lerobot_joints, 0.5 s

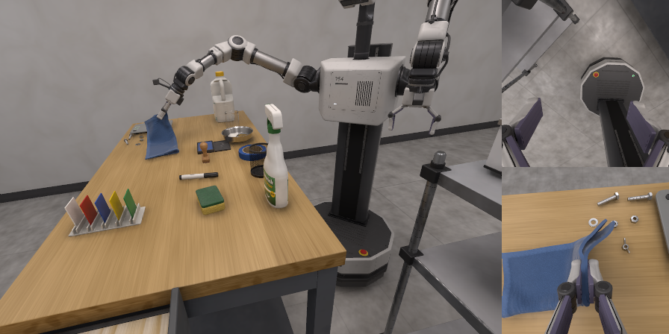R joints 152 57 76 -87 -37 -124, 590 -753 1046, 50 -45 -74, -71 -71 -4, 5. L joints 163 0 124 -1 -38 0, 431 247 1047, 0 0 -100, 0 -100 0, 96. Torso joints 629. Camera 1322 263 1339, -73 -52 -45, -55 83 -7
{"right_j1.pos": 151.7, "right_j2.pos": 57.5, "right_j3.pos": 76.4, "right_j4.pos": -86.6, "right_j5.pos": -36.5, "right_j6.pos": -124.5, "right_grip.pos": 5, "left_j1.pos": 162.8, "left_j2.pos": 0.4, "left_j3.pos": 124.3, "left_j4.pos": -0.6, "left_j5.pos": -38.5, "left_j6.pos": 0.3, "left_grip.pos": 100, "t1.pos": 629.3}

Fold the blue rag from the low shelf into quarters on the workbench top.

{"right_j1.pos": 146.4, "right_j2.pos": 51.1, "right_j3.pos": 75.9, "right_j4.pos": -84.6, "right_j5.pos": -35.3, "right_j6.pos": -120.0, "right_grip.pos": 0, "left_j1.pos": 162.9, "left_j2.pos": 0.2, "left_j3.pos": 124.4, "left_j4.pos": -0.3, "left_j5.pos": -38.4, "left_j6.pos": 0.2, "left_grip.pos": 100, "t1.pos": 629.3}
